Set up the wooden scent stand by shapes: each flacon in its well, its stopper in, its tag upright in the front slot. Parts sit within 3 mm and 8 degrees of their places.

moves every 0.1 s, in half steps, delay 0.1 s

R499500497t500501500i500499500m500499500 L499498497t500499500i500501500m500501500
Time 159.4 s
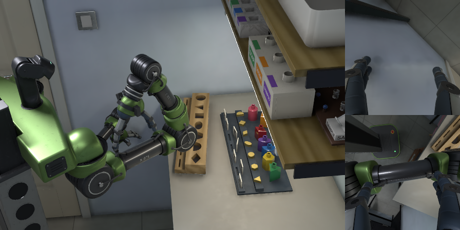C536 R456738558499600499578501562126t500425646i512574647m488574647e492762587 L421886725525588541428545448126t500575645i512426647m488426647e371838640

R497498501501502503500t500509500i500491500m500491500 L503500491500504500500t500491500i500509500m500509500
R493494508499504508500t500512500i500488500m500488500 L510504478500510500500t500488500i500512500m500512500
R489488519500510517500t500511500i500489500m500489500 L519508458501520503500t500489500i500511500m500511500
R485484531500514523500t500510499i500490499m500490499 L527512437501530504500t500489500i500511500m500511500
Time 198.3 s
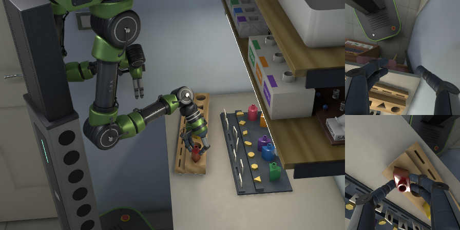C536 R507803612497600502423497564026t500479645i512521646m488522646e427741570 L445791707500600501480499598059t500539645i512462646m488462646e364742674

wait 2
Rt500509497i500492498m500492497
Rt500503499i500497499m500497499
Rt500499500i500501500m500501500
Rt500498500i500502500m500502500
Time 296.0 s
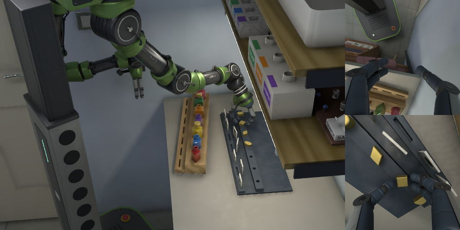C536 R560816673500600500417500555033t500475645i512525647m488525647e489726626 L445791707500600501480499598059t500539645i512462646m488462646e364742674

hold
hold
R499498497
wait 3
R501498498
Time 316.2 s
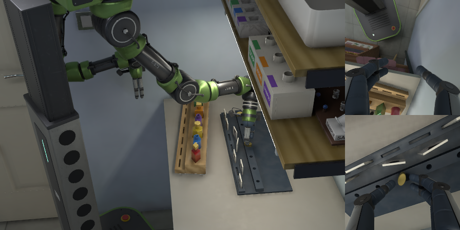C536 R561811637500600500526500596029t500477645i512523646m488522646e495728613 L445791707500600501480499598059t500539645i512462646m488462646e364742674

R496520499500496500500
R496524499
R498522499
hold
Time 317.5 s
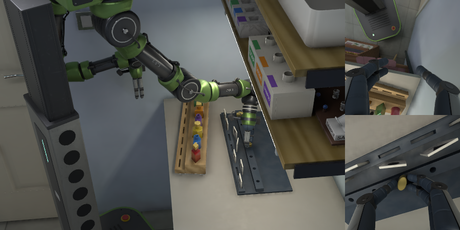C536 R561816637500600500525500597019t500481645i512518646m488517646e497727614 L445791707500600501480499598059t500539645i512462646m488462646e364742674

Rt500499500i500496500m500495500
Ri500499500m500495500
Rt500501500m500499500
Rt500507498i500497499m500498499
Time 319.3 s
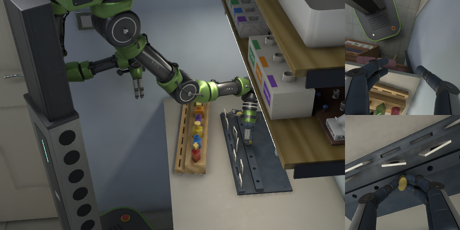C536 R561812637500600500523500597012t500484645i512515646m488512646e495728613 L445791707500600501480499598059t500539645i512462646m488462646e364742674

R462452516500462500500
R457460521500456500500
R453466524502452501500
R454472522502452501500
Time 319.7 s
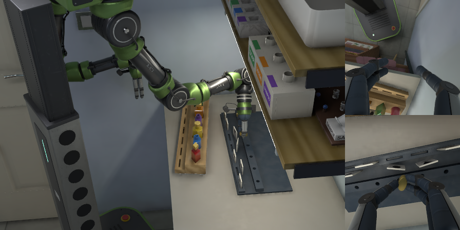C536 R556804640500600500501500600012t500484645i512515646m488512646e486734611 L445791707500600501480499598059t500539645i512462646m488462646e364742674

R456476522502452501500
R457480521500452500500
R458480521500452500500
R459482519500452500500
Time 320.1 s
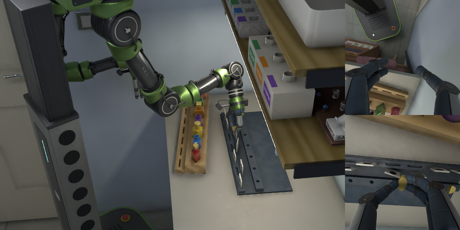C536 R548800644499600501473499596012t500484645i512515646m488512646e477738608 L445791707500600501480499598059t500539645i512462646m488462646e364742674

R459482519500450500500
R461482520500450500500
R461482520502452501500
R461484520502452501500
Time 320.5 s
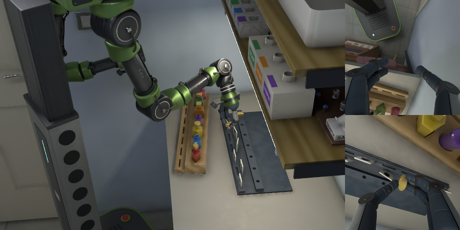C536 R542797648499600500447499585012t500484645i512515646m488512646e470741605 L445791707500600501480499598059t500539645i512462646m488462646e364742674

R461484520502452501500
R462484518500452500500
R462482518500452500500
R462482518502452501500
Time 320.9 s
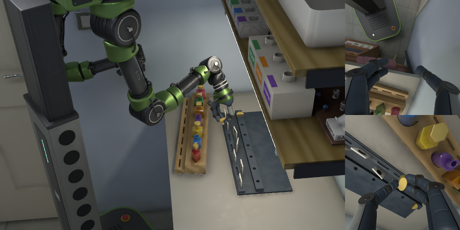C536 R536794651498600500425498566012t500484645i512515646m488512646e464743602 L445791707500600501480499598059t500539645i512462646m488462646e364742674

R459484519502450501500
R461482520502450501500
R459484519500452500500
R459482519502452501500
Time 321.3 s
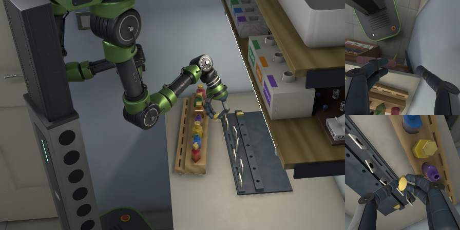C536 R529792655498600501409497542012t500484645i512515646m488512646e459744598 L445791707500600501480499598059t500539645i512462646m488462646e364742674

R457482521502452501500
R456482522502452501500
R453482524500452500500
R451484525500452500500
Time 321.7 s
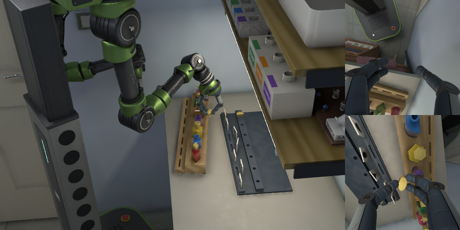C536 R522789659497600500401497515012t500484645i512515646m488512646e455745594 L445791707500600501480499598059t500539645i512462646m488462646e364742674

R451484525502456501500
R453490524502460501500
R458496521502468501500i500490496m500490496
R469508514502476501500
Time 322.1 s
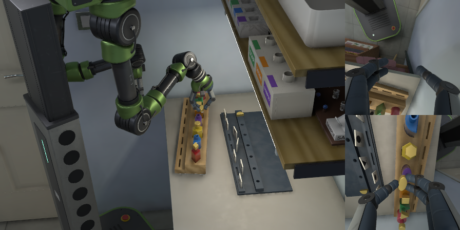C536 R514787663497600500401497490012t500484645i512515646m488512646e452745591 L445791707500600501480499598059t500539645i512462646m488462646e364742674

R480516508502486501500
R491518501
R496512499500498500500
hold
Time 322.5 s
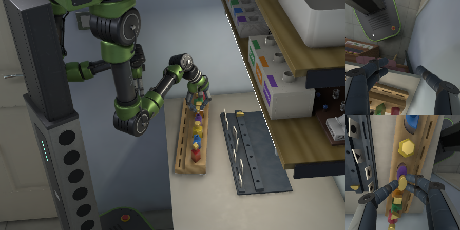C536 R511789665497600500402497481012t500484645i512515646m488512646e451745589 L445791707500600501480499598059t500539645i512462646m488462646e364742674

hold
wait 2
R500502500
R501504498499498502500
R501508498
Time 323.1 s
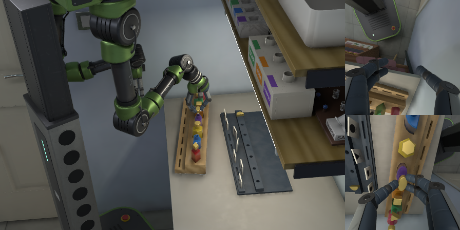C536 R511790665497600500402497481012t500484645i512515646m488512646e450745589 L445791707500600501480499598059t500539645i512462646m488462646e364742674

R499512497
R498514499
R498514499
R498512499
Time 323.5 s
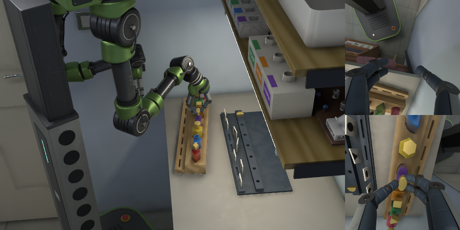C536 R511792665496600499402496480012t500484645i512515646m488512646e451745589 L445791707500600501480499598059t500539645i512462646m488462646e364742674

R499514497
R499514497
R499516497
R499516497
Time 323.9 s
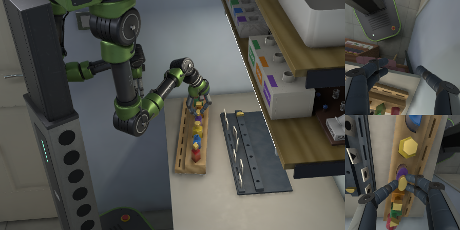C536 R511794665496600500402496480012t500484645i512514646m488512646e451745589 L445791707500600501480499598059t500539645i512462646m488462646e364742674

R499516497
R499512497
hold
hold
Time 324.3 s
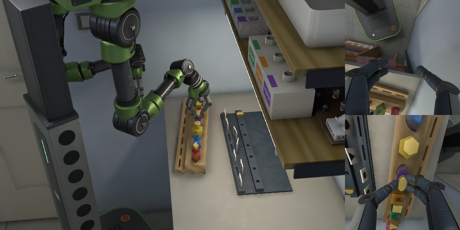C536 R511795665496600500402496480012t500484645i512514646m488512646e451745589 L445791707500600501480499598059t500539645i512462646m488462646e364742674

hold
R499504497t500505498i500495498m500495498
R499500497t500499500i500499500m500499500
R499498497t500498500i500501500m500501500
Rt500498500i500503500m500503500
Rt500497500i500504500m500504500
